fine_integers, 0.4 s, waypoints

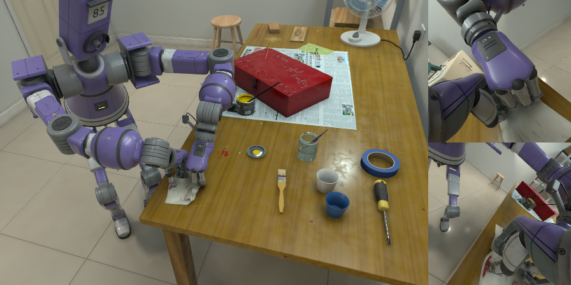R 544 133 15, 2 4 -100, -71 70 2, 28, tips 14 12 124, 21 60 125, 4 50 126, -13 47 121. L 593 177 14, -2 -5 -100, -71 70 -2, 0, tips 15 -31 123, 20 -44 123, 5 -48 122, -13 -47 122. Camera 1293 -64 767, -71 32 -63, 45 89 -6
54424,13304,1529,-12010,28689,505,2787,1425,1195,12383,2073,5951,12525,429,5013,12564,-1296,4672,12130,59343,17653,1439,11948,-28693,612,13,1524,-3069,12285,2032,-4387,12332,480,-4777,12228,-1280,-4706,12180

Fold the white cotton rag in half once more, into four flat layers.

54597,13123,856,-11989,28743,421,0,1855,5892,11060,1954,3526,11581,519,3757,11925,-1246,4804,12126,59297,17756,824,11961,-28637,561,0,1933,-6519,10789,1854,-2629,11381,508,-3869,11935,-1274,-4773,12169
